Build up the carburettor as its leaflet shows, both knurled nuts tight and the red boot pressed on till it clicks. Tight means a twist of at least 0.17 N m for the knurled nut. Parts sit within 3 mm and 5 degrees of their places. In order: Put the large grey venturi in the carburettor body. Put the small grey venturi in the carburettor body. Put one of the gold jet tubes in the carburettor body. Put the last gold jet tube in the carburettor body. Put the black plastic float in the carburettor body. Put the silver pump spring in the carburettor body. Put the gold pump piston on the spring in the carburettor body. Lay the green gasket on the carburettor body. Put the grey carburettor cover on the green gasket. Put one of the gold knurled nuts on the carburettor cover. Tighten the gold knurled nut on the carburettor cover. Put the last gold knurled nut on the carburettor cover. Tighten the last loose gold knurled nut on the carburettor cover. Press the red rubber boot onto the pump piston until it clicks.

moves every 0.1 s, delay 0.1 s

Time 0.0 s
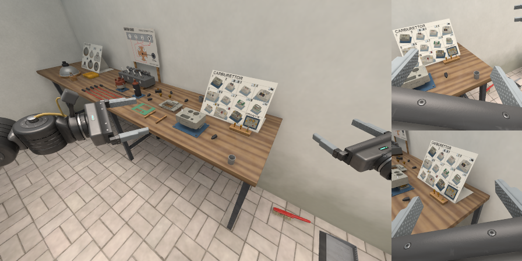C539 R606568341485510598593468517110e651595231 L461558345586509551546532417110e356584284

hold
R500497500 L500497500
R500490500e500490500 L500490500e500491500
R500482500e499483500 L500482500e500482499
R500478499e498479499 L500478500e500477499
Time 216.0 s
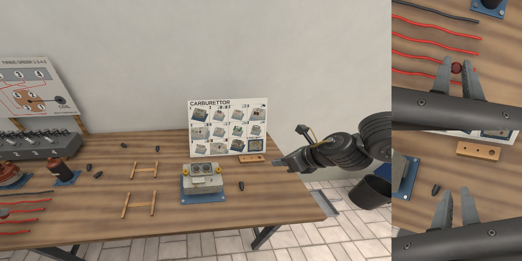C539 R576610342472582550587500549014e646535276 L338631307494583556599500510017e351570208

L507494502500501500500
L516488504500502500500
L529481509500503500500
L539477513500504500500e493491514
L544476520500504500500e490492524
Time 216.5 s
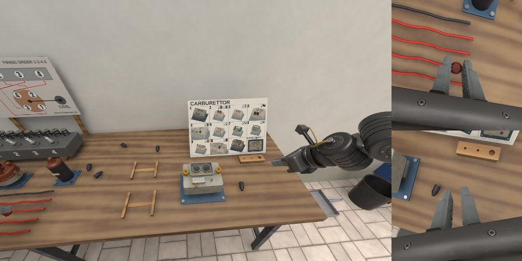C539 R576610342472582550587500549014e646535276 L344626308495583556600500508017e350568209

L546479525500504500500
L546484529500505499500
L546488531500506499500
L545490534500507500500
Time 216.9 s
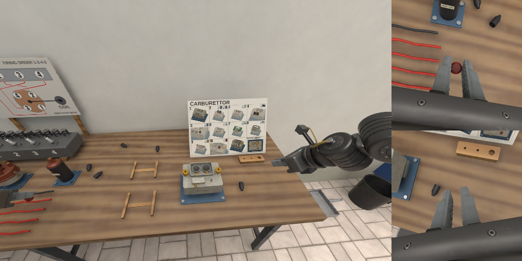C539 R576610342472582550587500549014e646535276 L362618317498583556600500503017e345564221

L543493536500507500500
L542496538500507500500
L541498539500506500500
L542499538500506500500
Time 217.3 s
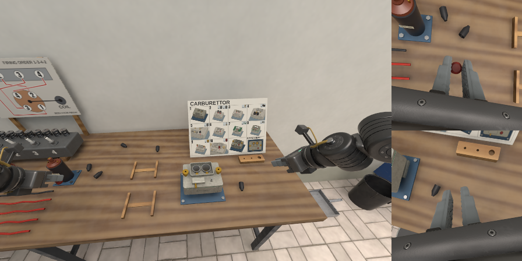C539 R576610342472582550587500549014e646535276 L379615332504583556600500493017e342557243

L543499536500505500500
L546499533500505500500
L549499529500505500500
L552500523500506499500e521487557
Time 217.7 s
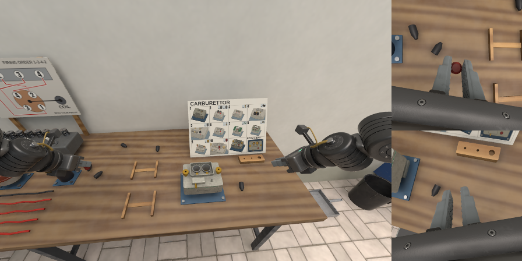C539 R576610342472582550587500549014e646535276 L397615346507583555599500486017e345552269

L553500518501506500500e524488555
L554499513501505500500e528488553
L556500509500505500500
L556500505500506500500
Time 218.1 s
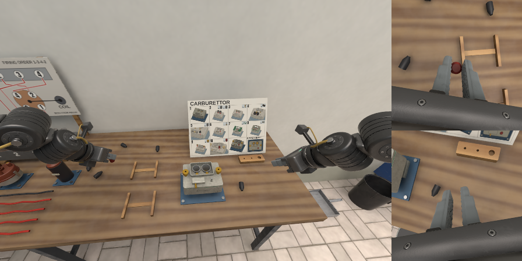C539 R576610342472582550587500549014e646535276 L418615354512583555598500478017e355548292

L557499502500506500500
L557499497500506500500
L557499494500506499500e549488544
L556500492500505499500e554485541
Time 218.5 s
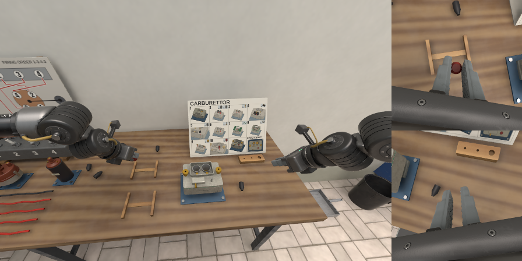C539 R576610342472582550587500549014e646535276 L441615355516583553596500471017e371544312

L556500490500505500500e560476538
L556500487500505500500e563473533
L555499486500505500500e568471527
L555500485499505500500e570475521
